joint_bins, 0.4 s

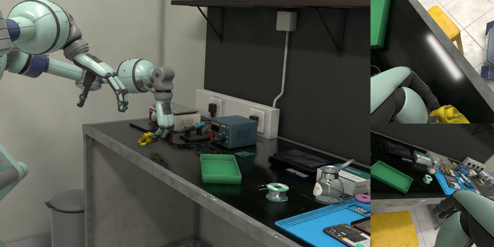R joints 105 20 -88 115 -112 94 -86, 482 15 227, 0 0 -100, 100 0 0, 96, tips 15 -12 123, 21 106 124, 4 106 125, -13 107 122. L joints 55 56 -48 85 71 -97 -24, 513 426 41, -41 40 -82, -58 58 57, 4, tips 15 -33 125, 23 -52 126, 6 -52 126, -10 -43 55. Torso joints 320. Camera 911 -1066 460, -18 95 -23, 98 20 4

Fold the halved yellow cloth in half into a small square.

128 128 128 128 128 128 128 255 128 128 128 128 128 128 128 128 128 128 128 128 115 131 140 132 138 156 125 0 128 128 128 128 128 128 128 128 128 128 128 128 128
